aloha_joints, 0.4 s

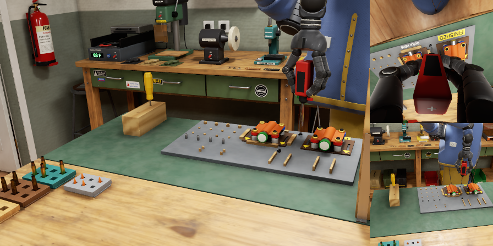R joints 127 12 -98 134 -68 19 120, 469 84 172, 14 2 -99, -8 100 1, 36, tips 0 -29 177, 15 30 178, -15 30 178. Torso joints 635. Camera 1515 794 515, -59 -74 -34, -77 64 -6
[2.223, 0.209, -1.710, 2.340, -1.183, 0.323, 2.087, 0.24, 0.000, -0.029, 0.177, 0.015, 0.030, 0.178, -0.015, 0.030, 0.178, 0.635]

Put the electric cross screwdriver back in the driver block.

[2.244, 0.220, -1.712, 2.321, -1.181, 0.350, 2.062, 0.14, 0.000, -0.007, 0.170, 0.015, 0.014, 0.173, -0.015, 0.012, 0.173, 0.634]
